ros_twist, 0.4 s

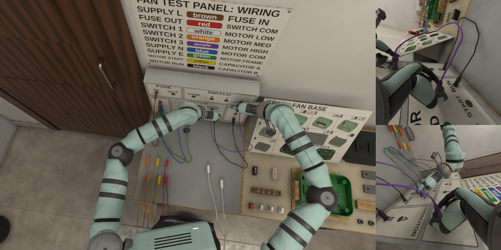R 674 -158 229, 50 15 -85, 0 99 17, 3, tips 16 28 90, 15 49 91, 6 38 53. L 669 -52 129, 49 0 -87, 0 100 0, 2, tips 16 -29 90, 16 -49 92, 5 -38 52. Base. Camera 223 -11 1146, 35 5 -93, 14 -99 0

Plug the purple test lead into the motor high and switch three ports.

right_twist: {linear: {x: -0.044, y: -0.003, z: 0.002}, angular: {x: 0.00, y: 0.00, z: 0.00}}
right_gripper: {position: 0.005}
right_thumb: {thumb_x: 0.000, thumb_y: -0.004, thumb_z: 0.000}
right_index: {index_x: 0.001, index_y: 0.003, index_z: 0.000}
right_middle: {middle_x: 0.000, middle_y: 0.000, middle_z: 0.000}
left_twist: {linear: {x: -0.039, y: 0.000, z: 0.000}, angular: {x: 0.00, y: 0.00, z: 0.00}}
left_gripper: {position: 0.005}
left_thumb: {thumb_x: -0.001, thumb_y: 0.005, thumb_z: 0.001}
left_index: {index_x: 0.000, index_y: -0.005, index_z: -0.001}
left_middle: {middle_x: 0.000, middle_y: 0.000, middle_z: 0.000}
cmd_vel: {linear: {x: 0.001, y: 0.000}, angular: {z: 0.000}}
